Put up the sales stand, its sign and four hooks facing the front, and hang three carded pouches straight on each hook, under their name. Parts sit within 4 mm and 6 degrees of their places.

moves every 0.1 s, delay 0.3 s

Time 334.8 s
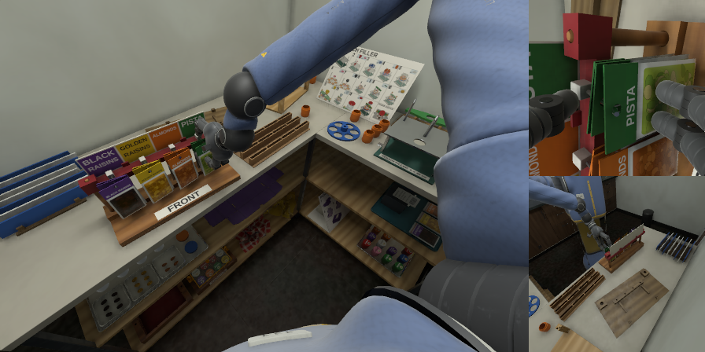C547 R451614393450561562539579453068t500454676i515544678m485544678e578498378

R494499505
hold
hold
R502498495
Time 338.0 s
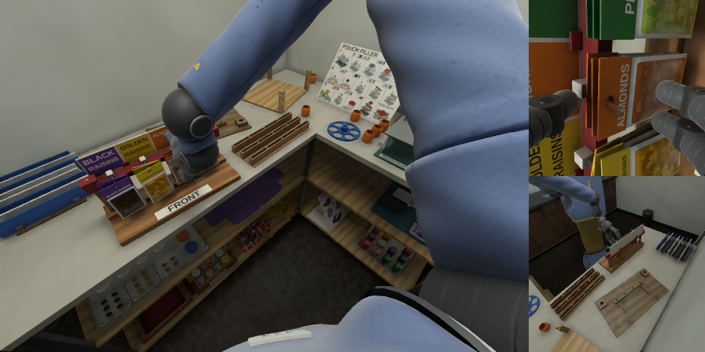C547 R433614377450561562538579453068t500454676i515544678m485544678e540488376

R469499474e450494484
R475499478e461497487
R483499484e475499491
R492498491e489500496
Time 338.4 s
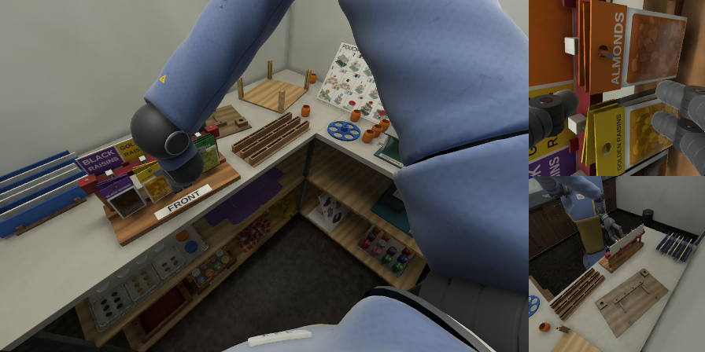C547 R425614367450561562538579452068t500454676i515544678m485544678e522484371

Re499502501
hold
R499499499
hold
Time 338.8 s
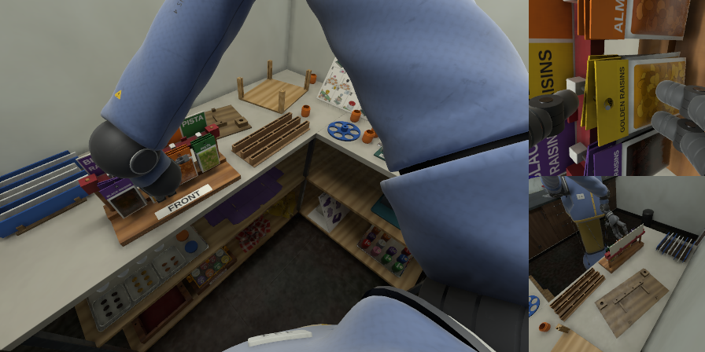C547 R417614360451561562538579452068t500454676i515544678m485544678e508482365

hold
R495499503
R491500508
R491500509
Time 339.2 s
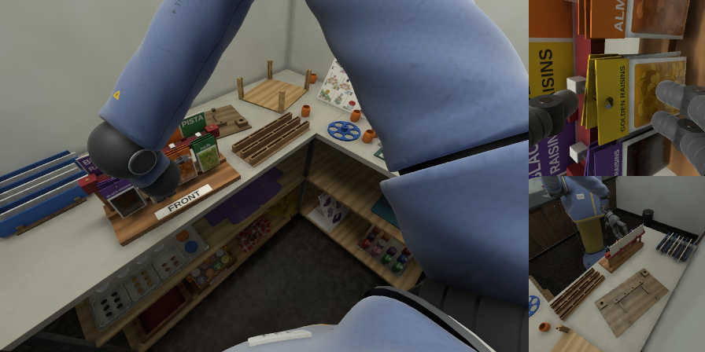C547 R417614360450561562538579452068t500454676i515544678m485544678e508482365

R493499507
R494499505
R494499504
R494499504e506503505
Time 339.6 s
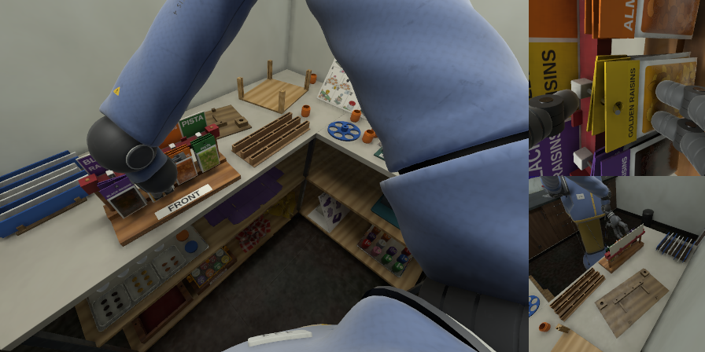C547 R414614364451561562538579452068t500454676i515544678m485544678e510484367

R495499504e505503504
R497499502e505503504
hold
R502499496
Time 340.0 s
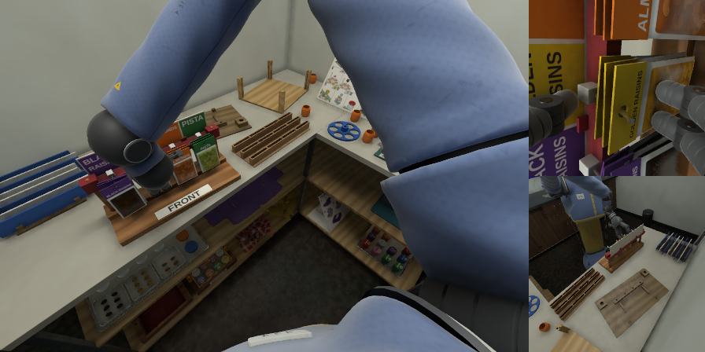C547 R412614366451561562538579452068t500454676i515544678m485544678e511485368

R504499492
R507499489
R508499487
R505499484
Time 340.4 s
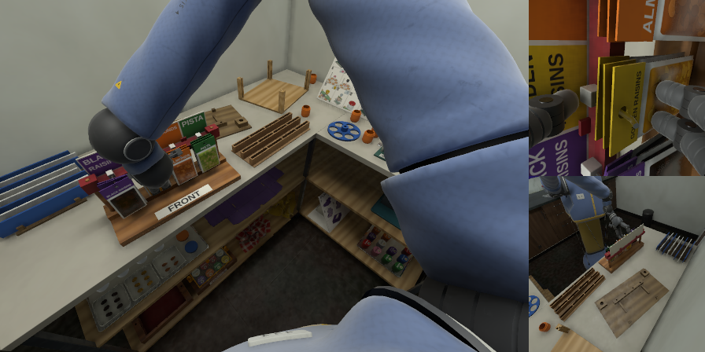C547 R412614367450561562538579452068t500454676i515544678m485544678e511485368

R499499481
R487499478e472495485
R475499475500500499500e464497481
R468499473e461500480
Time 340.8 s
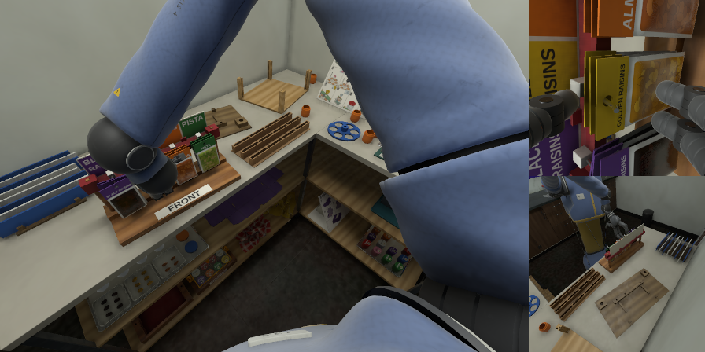C547 R415614362450561562538579453068t500454676i515544678m485544678e508484366

R468499475e464502481
R475499483e476503488
R481499492e488505496
R488499501e498506503
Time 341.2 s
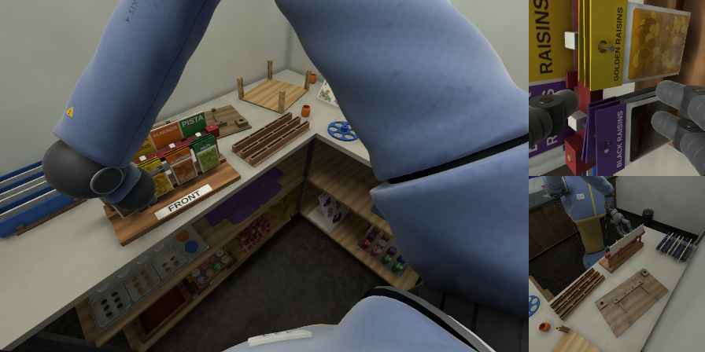C547 R406614352451561562539579452068t500454676i515544678m485544678e493482358

R492499506e505505507
R494499507
R494499506
R494498506
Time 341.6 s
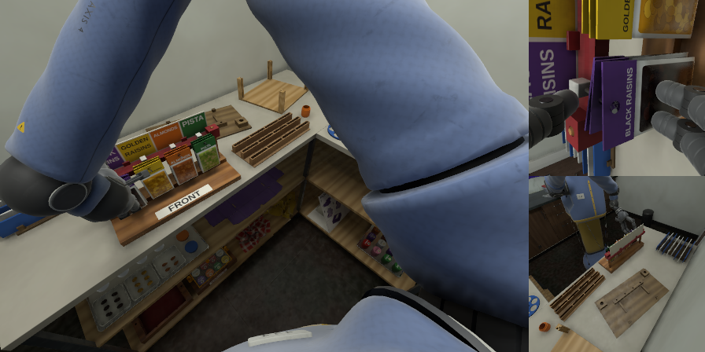C547 R397614348451561562539579452068t500454676i515544678m485544678e485483354

R494499505
hold
hold
R502499496
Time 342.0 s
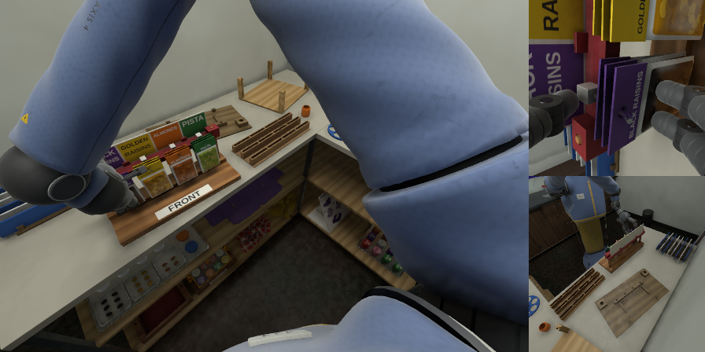C547 R394614352451561562539579452068t500454676i515544678m485544678e487484356

R504499493
R506499491
R508499489
R510499487
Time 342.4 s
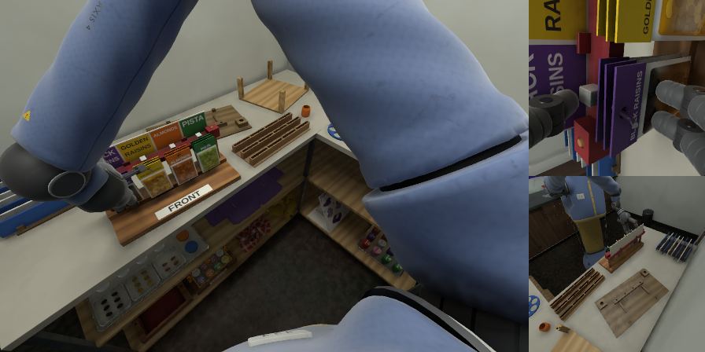C547 R394614352451561562539579452068t500454676i515544678m485544678e487485356

R510499487
R506499491
hold
hold
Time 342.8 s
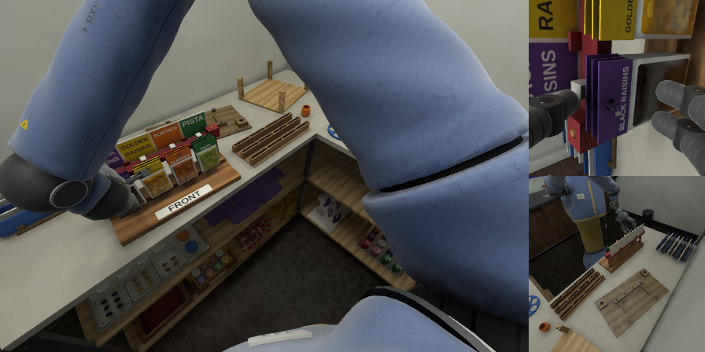C547 R397614348450561562539579452068t500454676i515544678m485544678e485483354

R500499499
hold
hold
hold
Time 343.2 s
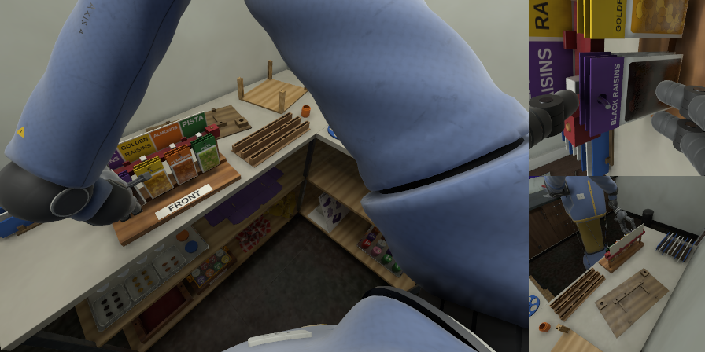C547 R399614346451561562539579452068t500454676i515544678m485544678e484483353

R501489497t500497500i500503500m500503500e506492498
R503479494t500489500i500511500m500511500e512484497
R505471492498500498500t500484500i500516500m500516500e522480500
R506467492496500496500e531478504
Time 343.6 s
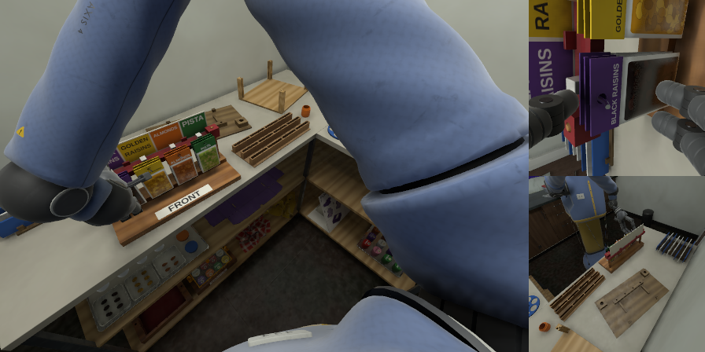C547 R399614346451561562539579452068t500454676i515544678m485544678e484483353

R504470494493500494500t500493500e537483509
R502476497490500492500m500503500e538490513
R501479498489500491500
R501481497488500491500
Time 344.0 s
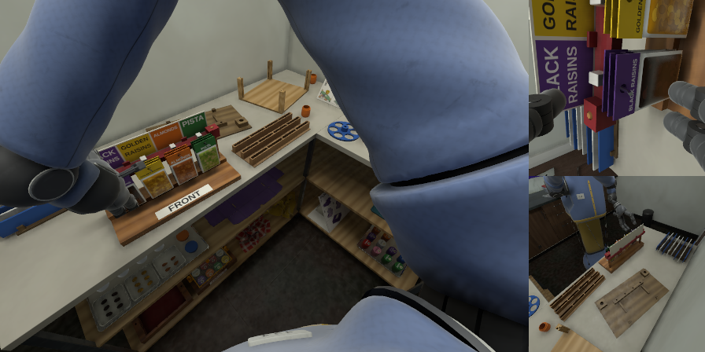C547 R401603343452564560541576450095t500440676i515558678m485558678e492473352

R501482497488500490500
R500482498488500490500
R500482497488500490500
R501482498487500490500
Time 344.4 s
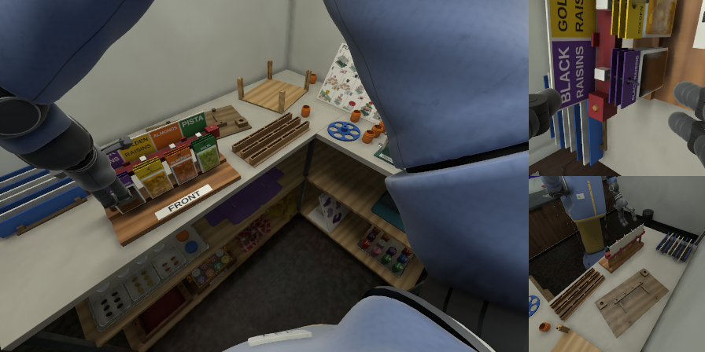C547 R402594342462579548550562439100t500438677i515560678m485560678e506469356

R500481497487500490500
R500482498488500490500
R500482498488500489500e499498498
R500483498488501489500
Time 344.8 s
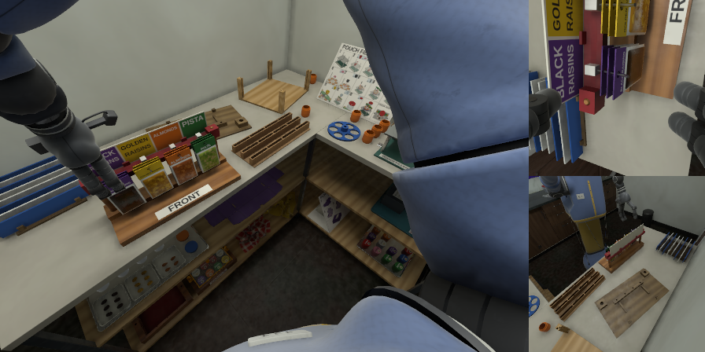C547 R403587341474591532557541429100t500438677i515560678m485560678e514469358

R500484497489501491500
R501485497490500492500e494492491
R501489498492500493500e493486486
R500491498495500495500e493489488
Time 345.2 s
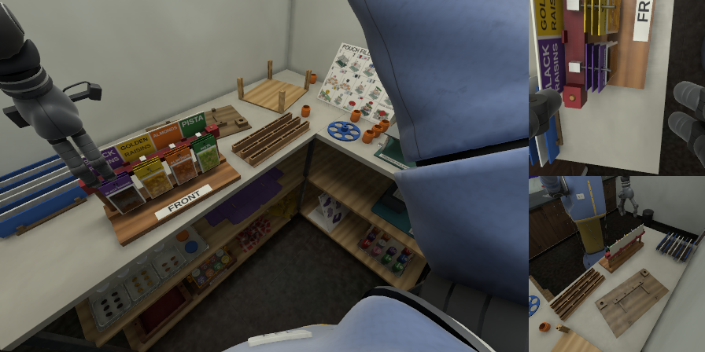C547 R404579340489598514562518423100t500438677i515560678m485560678e514468357

R499495498498500497500e495496494
Re498500499
hold
R500500499500500500500
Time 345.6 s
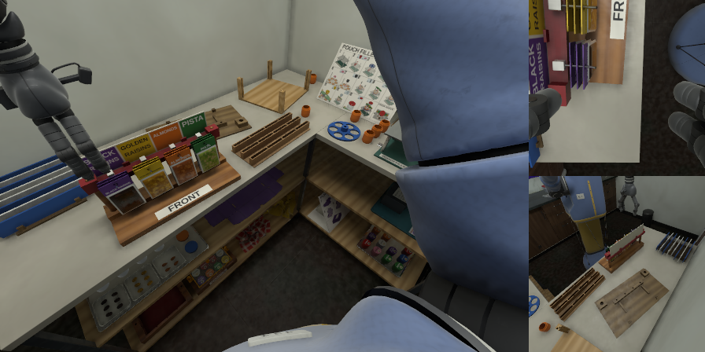C547 R405574339499600502563502422100t500438677i515560678m485560678e512463353

hold
hold
hold
hold
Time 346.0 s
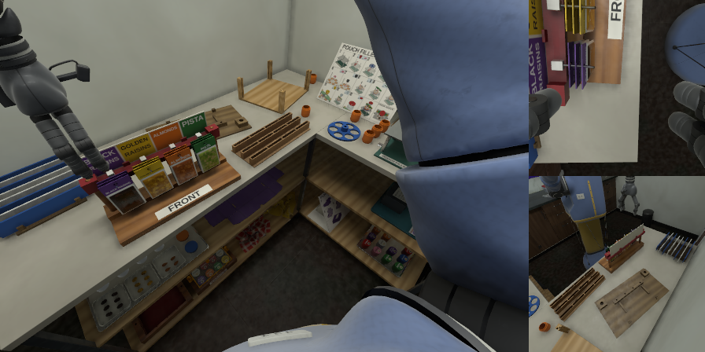C547 R405574339500600501563501422100t500438677i515560678m485560678e511463352

hold
hold
hold
hold
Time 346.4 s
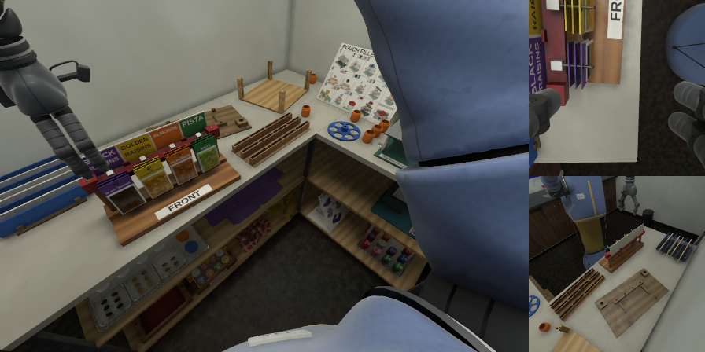C547 R405574339500600501563501422100t500438677i515560678m485560678e512463352

hold
hold
hold
hold
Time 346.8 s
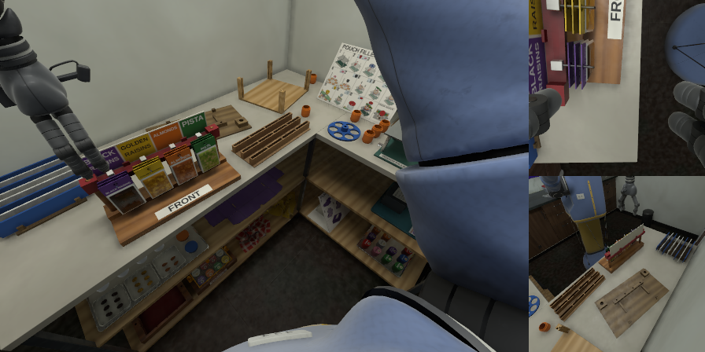C547 R405574339500600501563501422100t500438677i515560678m485560678e512463352

done
